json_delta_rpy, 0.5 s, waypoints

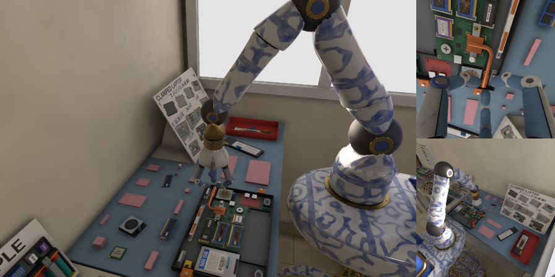R 457 20 862, 1 -1 -100, 95 -31 1, 20, tips 0 -18 132, 15 9 133, -16 9 133. Base. Camera 303 649 1401, 23 -84 -50, -97 -26 0

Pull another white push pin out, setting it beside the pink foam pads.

{"arm": {"position": {"x": -33.4, "y": 27.2, "z": -23.1}, "rotation": {"roll": 0.8, "pitch": 0.4, "yaw": -11.9}, "index": {"index_x": 0.2, "index_y": 0.2, "index_z": 0.2}, "middle": {"middle_x": 0.5, "middle_y": -0.5, "middle_z": -0.1}}, "base": {"forward": -0.1, "left": -0.2, "turn_left": 0.0}}
